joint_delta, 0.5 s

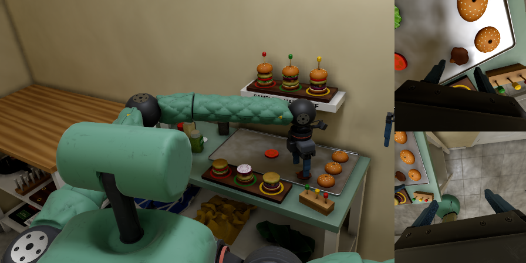R joints 144 87 -118 115 -77 112 -136, 548 -596 236, 0 0 -100, -26 -97 0, 110. L joints 101 -2 -97 84 -79 83 -162, 689 -318 54, 1 -1 -100, -92 -39 0, 68. Torso joints 533. Camera -365 -278 817, 83 24 -49, 21 -97 -12

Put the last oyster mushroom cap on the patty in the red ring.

R500500500500500500501500 L494487498474501505481500
